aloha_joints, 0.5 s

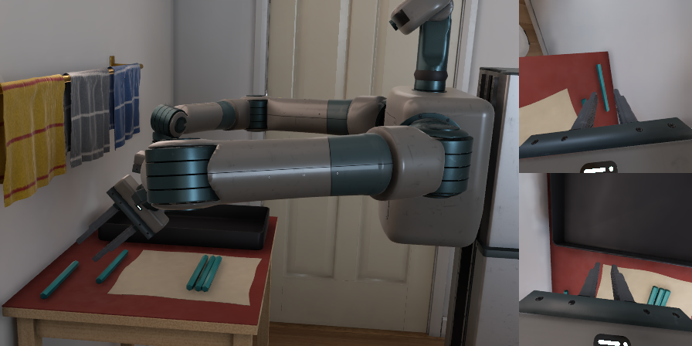R joints 87 32 -87 95 78 -87 -27, 681 -151 78, 17 0 -98, -98 0 -17, 27. L joints 91 29 -103 110 37 -75 3, 739 100 94, 74 0 -67, 67 0 74, 39. Torso joints 613. Base. Camera 272 1220 539, 10 -97 -23, -99 -11 3
[1.580, 0.506, -1.798, 1.915, 0.643, -1.316, 0.056, 0.30, 1.510, 0.554, -1.513, 1.662, 1.361, -1.521, -0.467, 0.21, 0.613, 0.000, 0.000, 0.000]

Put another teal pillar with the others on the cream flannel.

[1.593, 0.425, -1.758, 1.640, 0.978, -1.230, -0.183, 0.24, 1.510, 0.554, -1.513, 1.662, 1.361, -1.521, -0.467, 0.21, 0.613, 0.000, 0.000, 0.000]
